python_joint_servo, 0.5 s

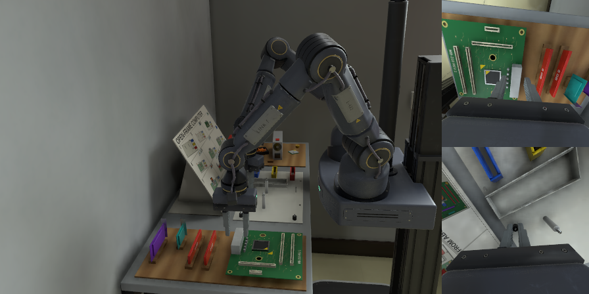R joints -9 55 18 103 -51 44 -2, 426 -25 19, 0 1 -100, -92 38 0, 11. L joints 21 27 -2 106 -26 42 -95, 411 371 75, -1 0 -100, 100 -1 -1, 38. Torso joints 499. Base. Camera 257 1326 679, 18 -92 -35, -98 -17 -5
right.servo_j([-0.164, 0.955, 0.317, 1.801, -0.896, 0.774, -0.040])
right.gripper.move(0.011)
left.servo_j([0.371, 0.464, -0.034, 1.854, -0.458, 0.742, -1.653])
left.gripper.move(0.038)
torso.move(0.499)
base.move(0.000, 0.000, 0.000)

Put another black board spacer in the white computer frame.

right.servo_j([-0.167, 0.965, 0.312, 1.798, -0.901, 0.768, -0.035])
right.gripper.move(0.021)
